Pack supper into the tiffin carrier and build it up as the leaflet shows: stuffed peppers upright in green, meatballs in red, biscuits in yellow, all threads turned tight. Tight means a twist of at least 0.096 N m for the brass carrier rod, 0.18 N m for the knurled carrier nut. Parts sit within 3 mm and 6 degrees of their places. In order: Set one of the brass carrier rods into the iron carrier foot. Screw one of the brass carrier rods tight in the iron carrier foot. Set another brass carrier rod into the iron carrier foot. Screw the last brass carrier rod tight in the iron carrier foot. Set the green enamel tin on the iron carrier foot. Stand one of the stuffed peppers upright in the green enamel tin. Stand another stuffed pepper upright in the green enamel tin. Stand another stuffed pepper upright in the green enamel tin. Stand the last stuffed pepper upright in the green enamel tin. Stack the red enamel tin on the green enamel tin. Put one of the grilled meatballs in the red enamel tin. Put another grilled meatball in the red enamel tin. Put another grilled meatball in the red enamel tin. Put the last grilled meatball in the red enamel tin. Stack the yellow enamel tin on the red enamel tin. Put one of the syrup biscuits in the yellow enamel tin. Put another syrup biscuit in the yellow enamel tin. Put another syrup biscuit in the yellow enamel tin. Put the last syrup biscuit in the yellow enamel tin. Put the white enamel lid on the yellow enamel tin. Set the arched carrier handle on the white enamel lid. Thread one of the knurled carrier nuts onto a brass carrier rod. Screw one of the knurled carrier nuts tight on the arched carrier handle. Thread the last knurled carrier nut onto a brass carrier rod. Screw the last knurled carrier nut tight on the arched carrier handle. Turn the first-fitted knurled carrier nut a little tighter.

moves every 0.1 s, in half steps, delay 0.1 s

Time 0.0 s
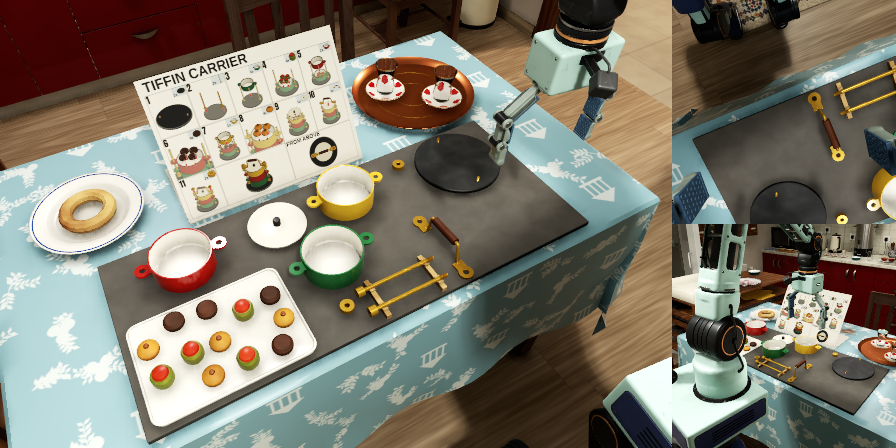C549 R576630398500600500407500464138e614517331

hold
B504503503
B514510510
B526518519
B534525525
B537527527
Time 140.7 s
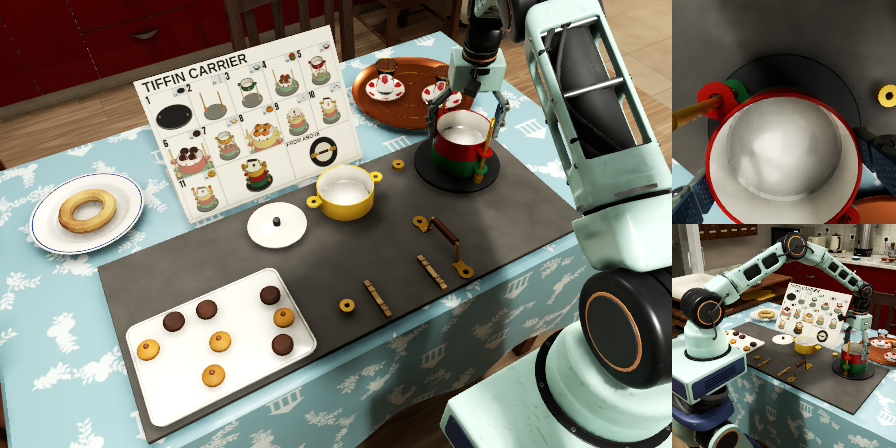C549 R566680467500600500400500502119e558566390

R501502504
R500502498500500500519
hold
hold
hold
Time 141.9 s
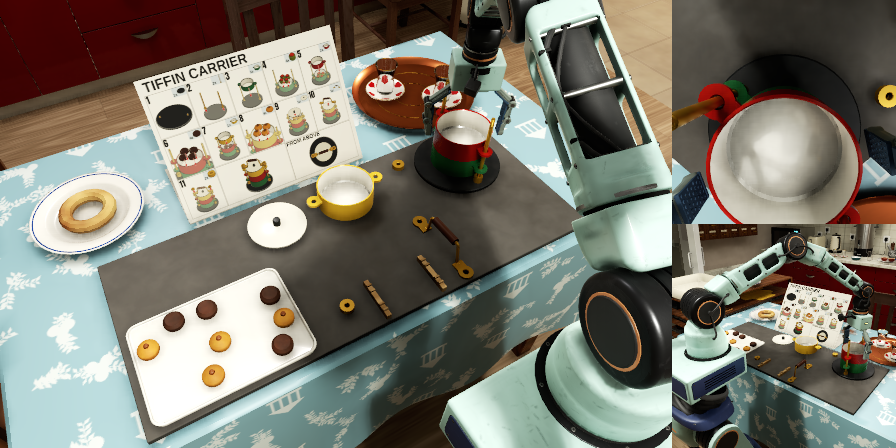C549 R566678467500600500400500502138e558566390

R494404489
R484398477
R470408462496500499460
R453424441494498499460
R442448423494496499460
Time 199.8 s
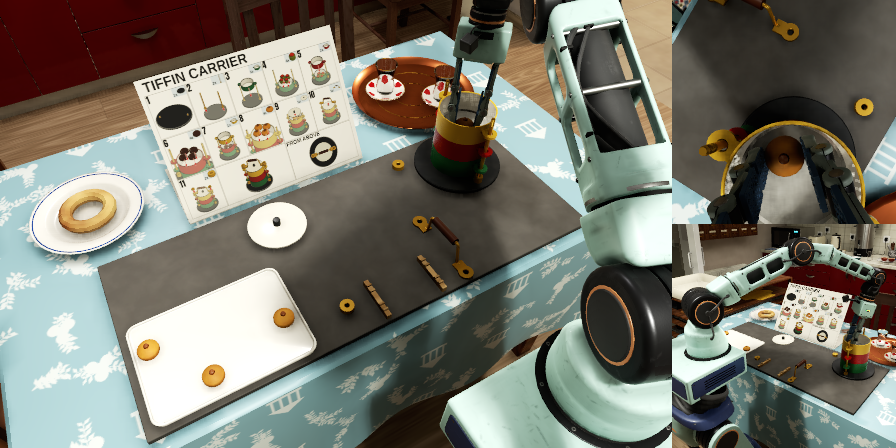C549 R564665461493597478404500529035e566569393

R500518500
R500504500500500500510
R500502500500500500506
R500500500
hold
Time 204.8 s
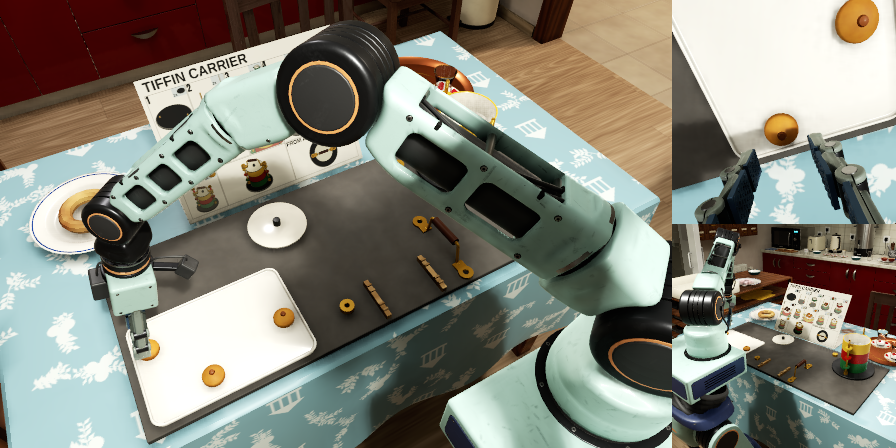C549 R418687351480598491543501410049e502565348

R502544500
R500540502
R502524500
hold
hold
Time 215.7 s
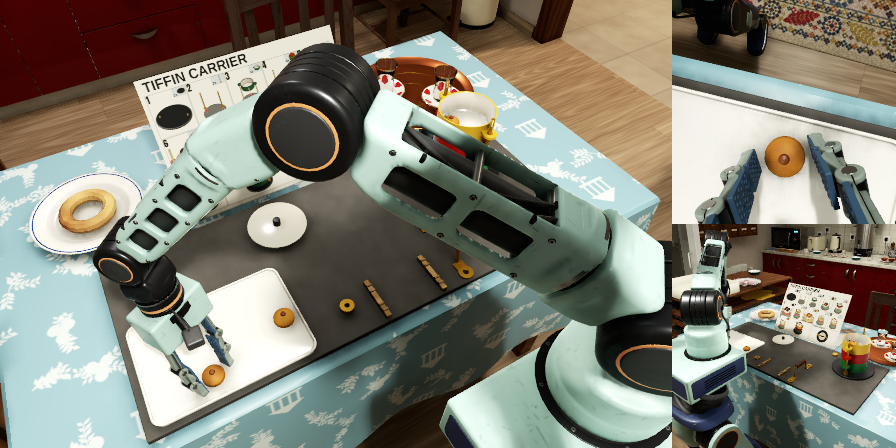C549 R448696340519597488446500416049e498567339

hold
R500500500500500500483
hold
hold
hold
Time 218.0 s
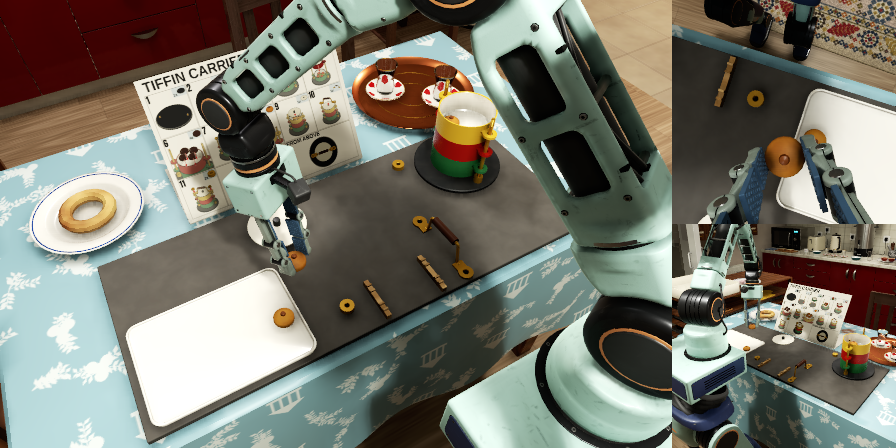C549 R482663374519598489452500412035e527538349

R586482590502494498500
R584482590502494500500
R584482590500496500500
R584482588500496498500
R582482587500494498500
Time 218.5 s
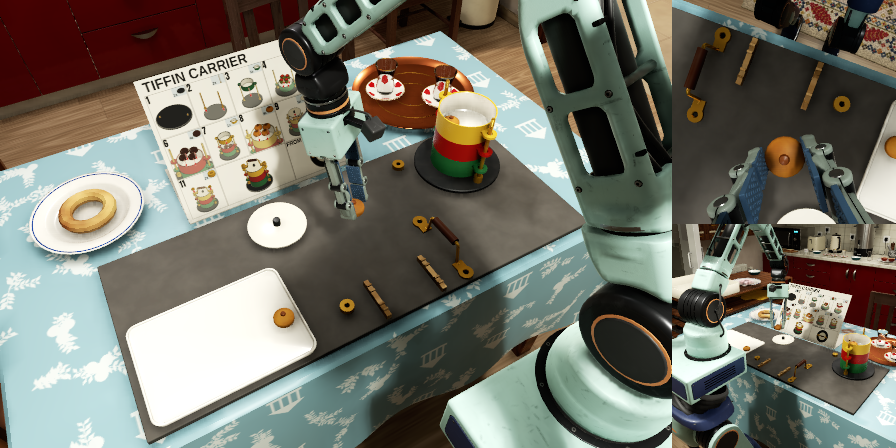C549 R508658401520598490457499410035e540534356

R584482590502494498500
R585482592502494498500
R586482590500494500500
R584484590500494500500
R584484590502494498500
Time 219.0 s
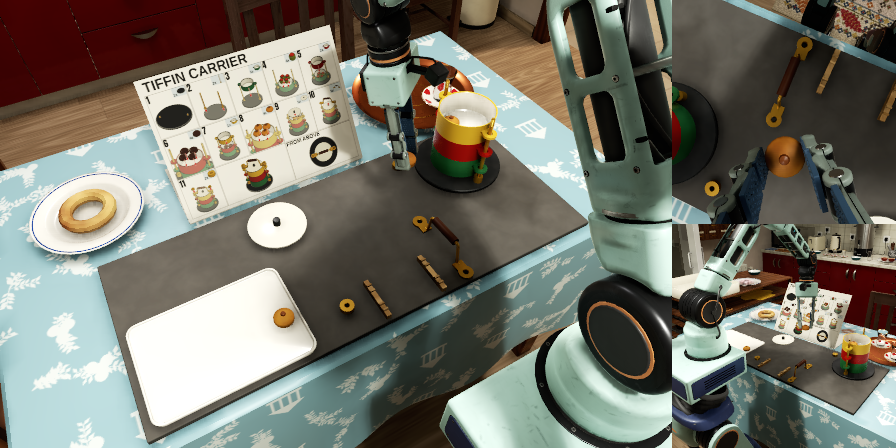C549 R532653425520598491462499407035e550536364

R584482590502494498500
R584480588500494500500
R584482588500494500500
R582484587502494498500
R579486585502494498500
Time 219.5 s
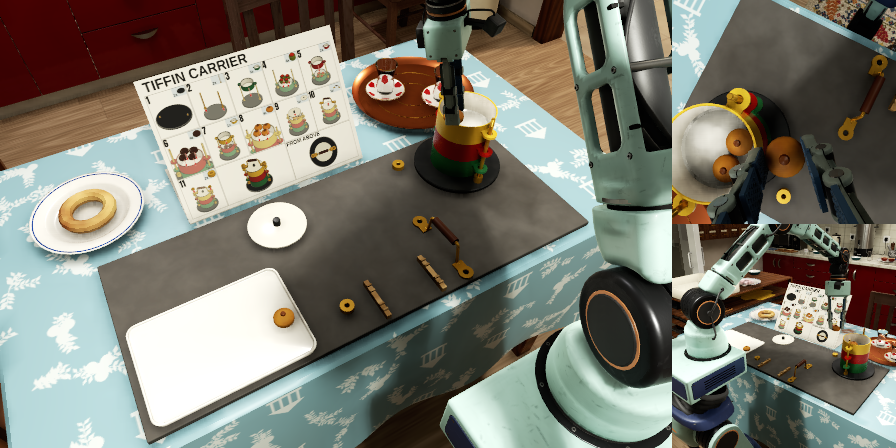C549 R556648449521597492468499405035e560543375

R570494575
R553516556502496498500
R536536539
R517546521
R507546507
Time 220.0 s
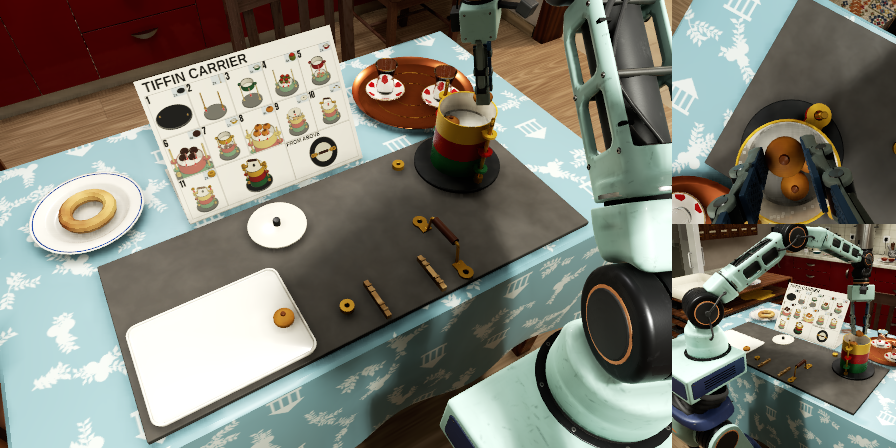C549 R571650464522597493471500404035e567555386

R502528500
R498508500
hold
hold
R500516500
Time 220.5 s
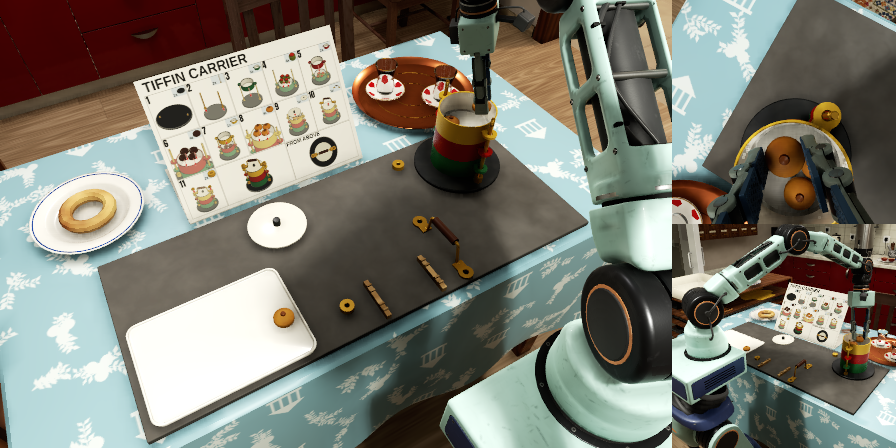C549 R571657465522597494471500404035e567558388

R502534500
R502548500
R502548500
R502540498
R502532498
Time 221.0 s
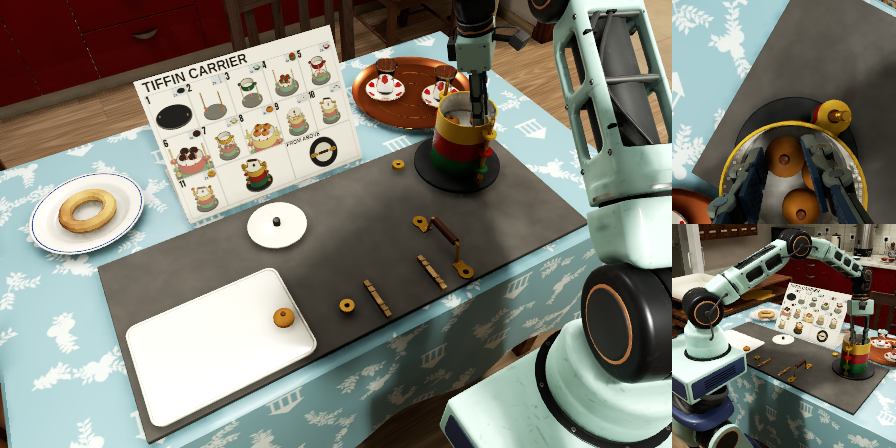C549 R572667465522597493471500404035e567562390

R502518498
R502506500500500500510
R500500500500500502506
hold
hold
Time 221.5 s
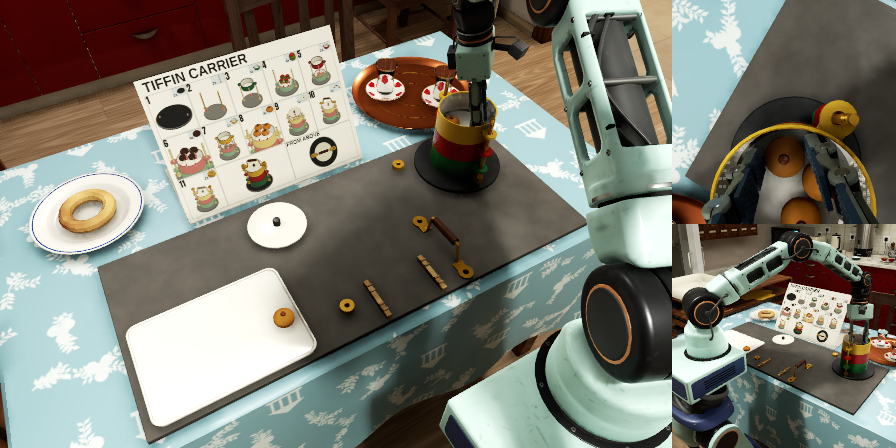C549 R572670465521598493471500404041e567564391

hold
hold
R500480500
R498458500
R496438501
R492428499
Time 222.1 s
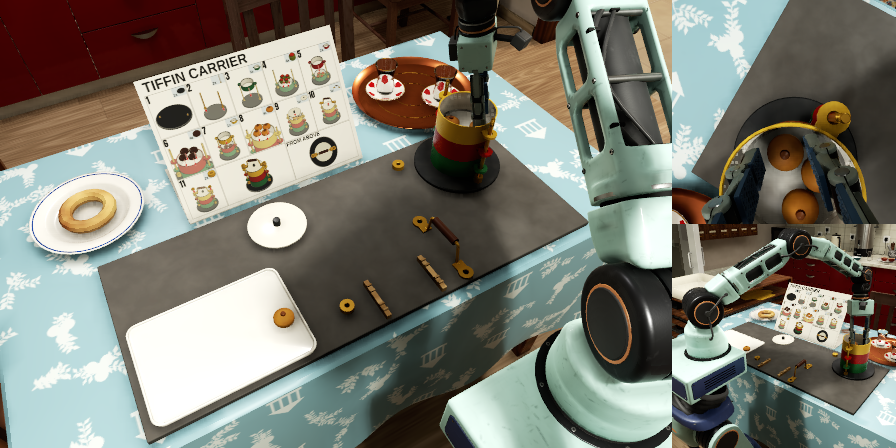C549 R572664465521598494471500404041e567561390

R484430487500498500500
R472442473500494502508
R453466453499490506500
R436490434498488510500
R425506420498486510500
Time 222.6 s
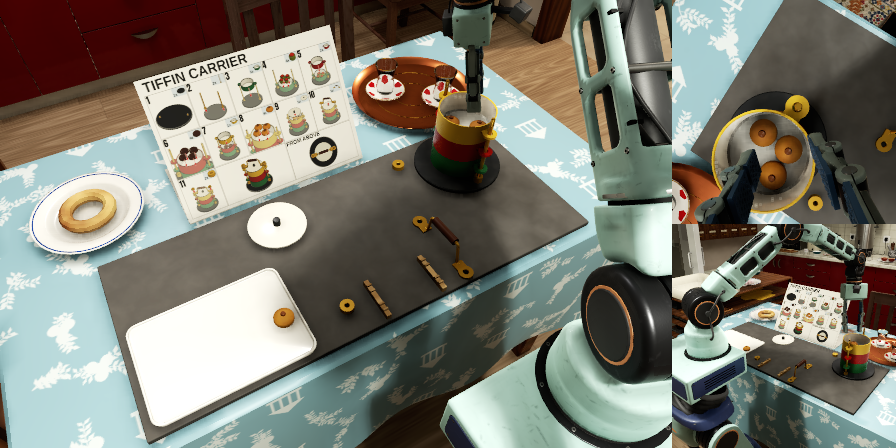C549 R565650460519598495475500403049e566550382

R420512413498484510500
R416514410498484512500
R418514411498484514500
R417516408498484514500
R417516408498484512500
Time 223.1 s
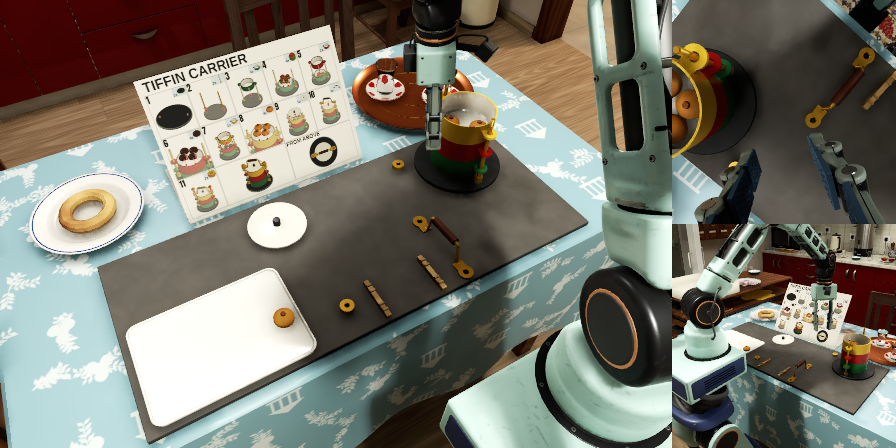C549 R540653434508600497492498400049e563536369

R418514413498484512500
R418514411498484512500
R418514411498484512500
R416516410498484512500
R416516410498484512500
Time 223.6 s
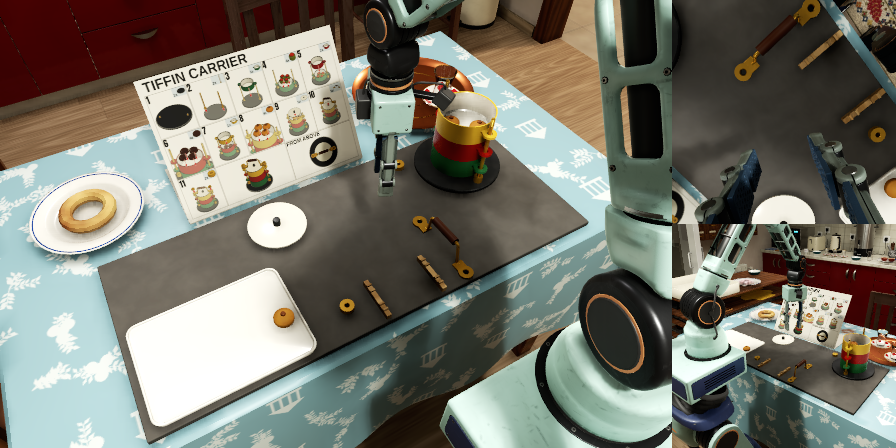C549 R517657409498600497508497400049e559529359

R418514411498484514500
R418514411498484514500
R416516410498482512500
R416516410498482512500
R418520411498484512500
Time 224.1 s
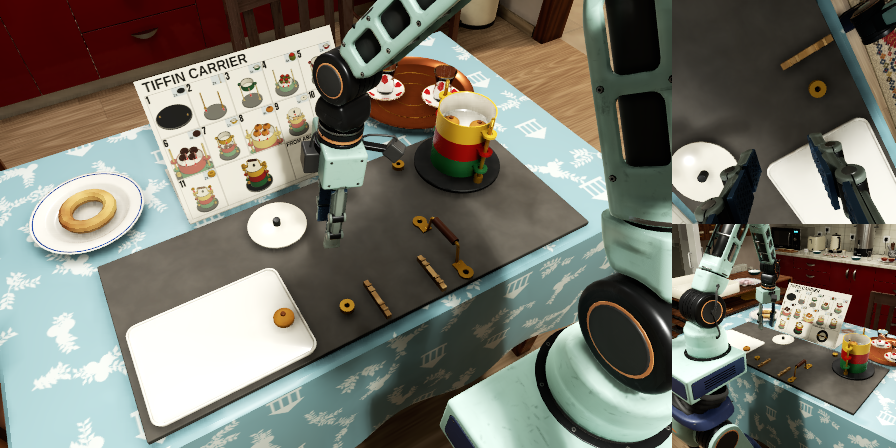C549 R493661385487599495524498403049e553528354

R429536421498486512500
R440556435498488510500
R457576456499492508500
R474586473499496506500
R490574488
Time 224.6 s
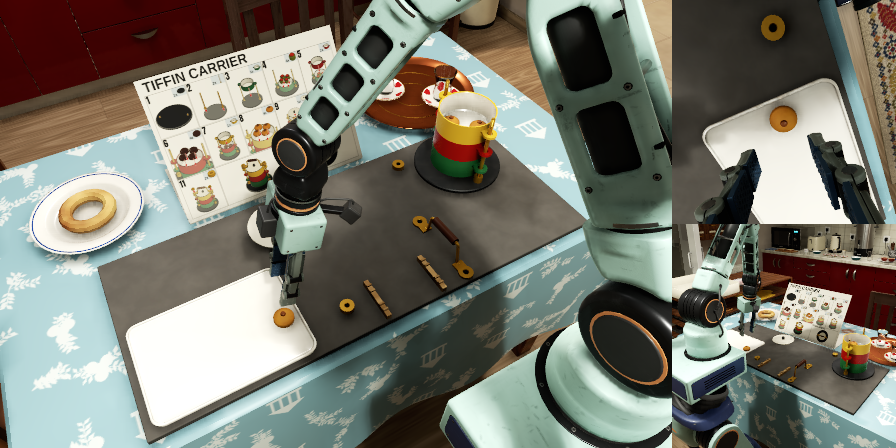C549 R476676367480598492535500406049e541534356

R496554497
R500528502
hold
R502500500
hold
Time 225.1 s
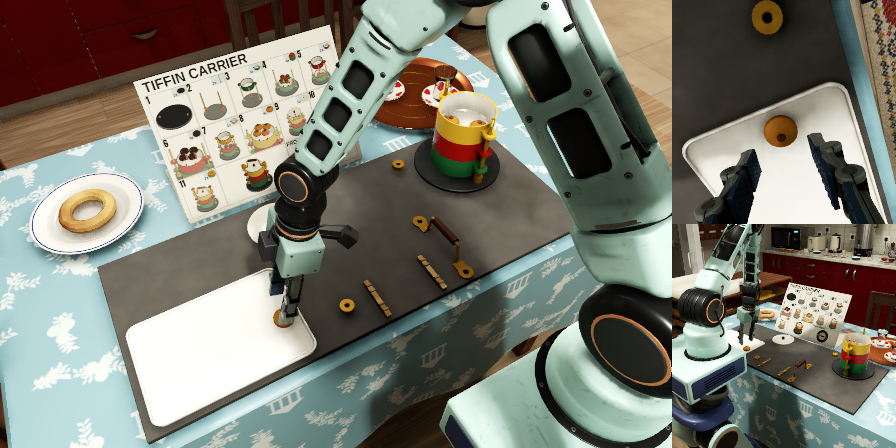C549 R476686366479597492535500406049e534542361

R500502500
R498518502
R496538501500498500500
R496546501
R498540500
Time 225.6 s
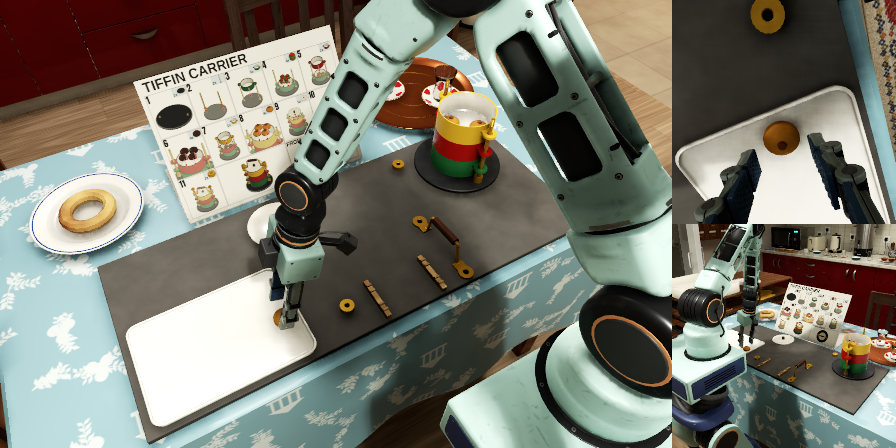C549 R475692367479597492535500406049e532545363

R500524500
hold
hold
R500500500500500500483
R500500500
hold
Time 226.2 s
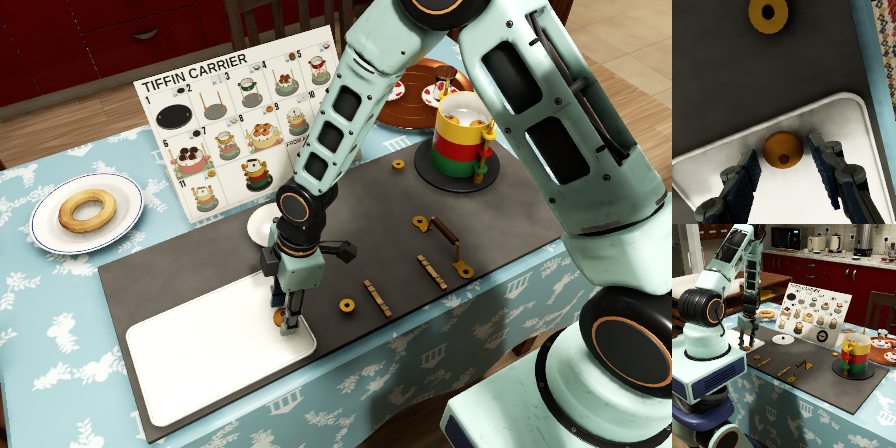C549 R475696367479597492536500407049e529549365

hold
hold
hold
R500500500500500500496
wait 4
R500478500
R502452500500502500500
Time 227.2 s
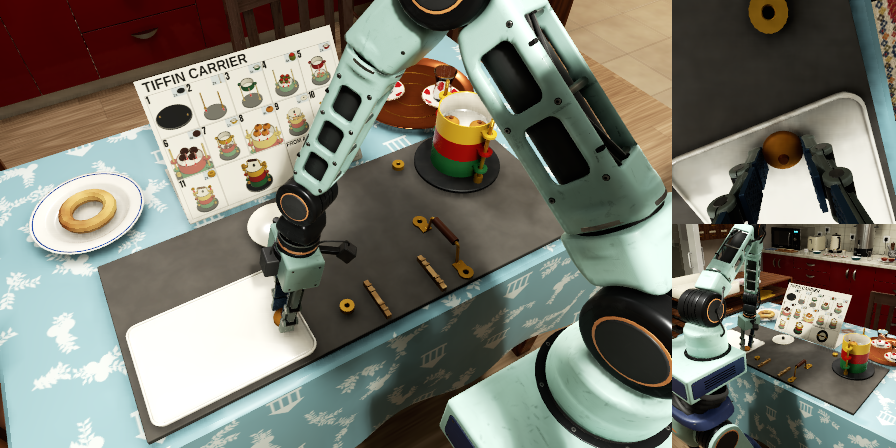C549 R475695367479597492536500407035e529549365

R507422505500504500500
R514408515500508500500
R528406535500520500500
R544422552498532500500
R560442573498544500500
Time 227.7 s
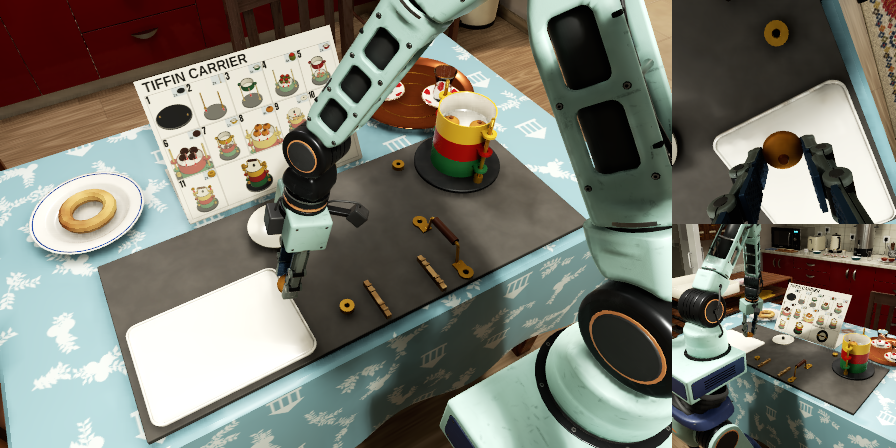C549 R480673372478597495524501403035e541534357

R574460590500552500500
R579470597500556500500
R580474599500558500500
R582478600500558500500
R580478599500556498500
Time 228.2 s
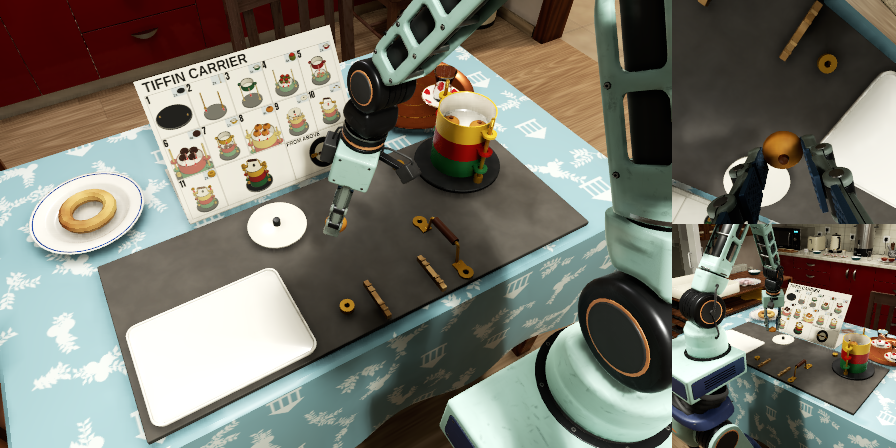C549 R499664394477597505479500402035e556527353

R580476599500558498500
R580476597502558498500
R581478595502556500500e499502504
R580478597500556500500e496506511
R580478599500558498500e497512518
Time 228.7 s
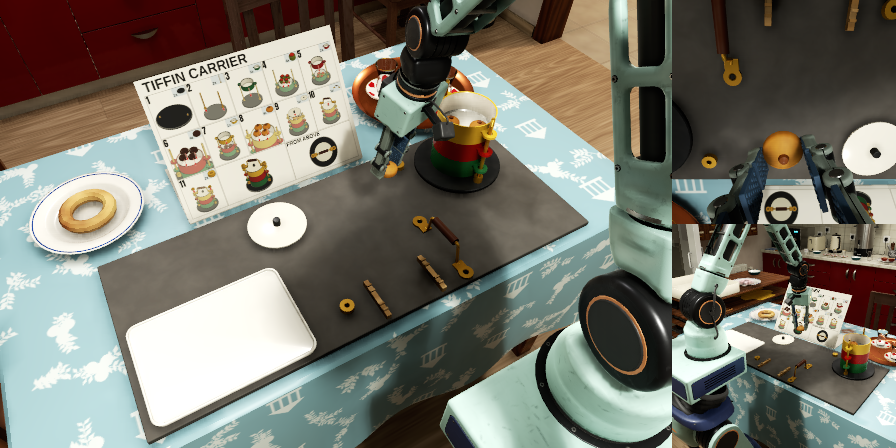C549 R524657423484597516427499432035e560526354

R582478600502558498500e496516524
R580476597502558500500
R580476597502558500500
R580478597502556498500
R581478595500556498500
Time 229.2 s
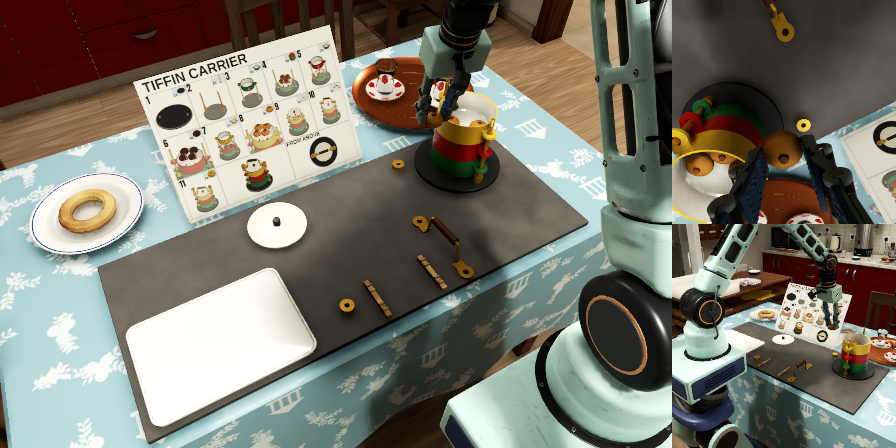C549 R547650450495597522402499481035e559531361

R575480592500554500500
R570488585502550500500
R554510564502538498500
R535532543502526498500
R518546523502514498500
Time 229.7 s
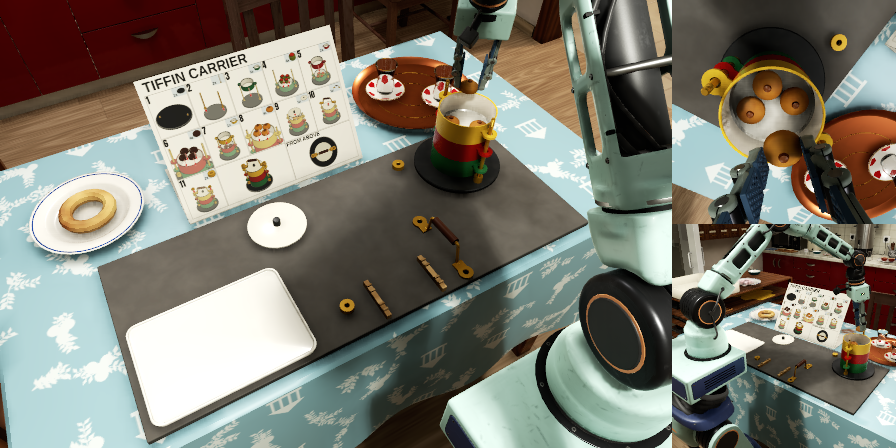C549 R565649471505598521403500525034e559543375

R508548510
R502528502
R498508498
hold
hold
